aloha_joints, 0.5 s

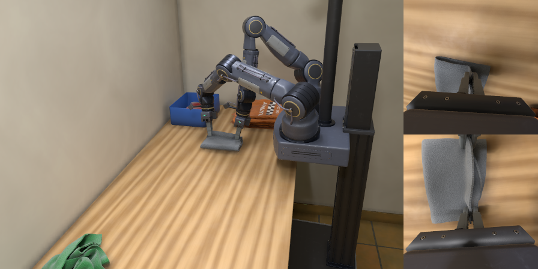R joints -30 58 -13 123 -111 12 129, 379 -76 38, 21 1 -98, 5 -100 0, 9. L joints -25 84 9 52 -34 69 51, 523 -75 41, -11 16 -98, 5 -98 -17, 8. Torso joints 574. Base. Camera -42 1522 809, 33 -85 -41, -94 -33 -5
[-0.432, 1.465, 0.149, 0.912, -0.585, 1.205, 0.897, 0.07, -0.523, 1.009, -0.231, 2.151, -1.929, 0.213, 2.245, 0.08, 0.574, 0.000, 0.000, 0.000]

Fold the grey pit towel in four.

[-0.437, 1.466, 0.145, 0.911, -0.588, 1.207, 0.902, 0.05, -0.488, 1.008, -0.213, 2.154, -1.963, 0.229, 2.255, 0.22, 0.574, 0.000, 0.000, 0.000]
